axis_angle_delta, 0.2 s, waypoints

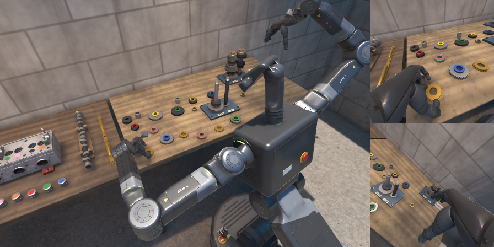R 369 -343 382, 0 0 -100, 100 0 0, 96, tips 15 -12 123, 21 106 124, 4 106 125, -13 107 122, -28 104 102. L 462 370 23, -9 -49 -87, -99 17 0, 36, tips 15 -12 112, 15 -82 113, 6 -43 74, -10 -40 66, -21 -39 60. Base. Camera -253 606 842, 62 -40 -67, -58 -81 -5

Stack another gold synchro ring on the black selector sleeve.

right position: 0.1 -0.1 0.0
left position: 0.0 -0.1 -2.1; rotation: -0.40 0.53 0.74 0.2; gripper: 3.6; thumb: 0.0 0.0 0.0; index: 0.0 0.0 0.0; middle: 0.0 0.0 0.1; ring: 0.0 0.0 0.0; little: 0.0 0.0 0.1
base: 0.0 0.0 0.0
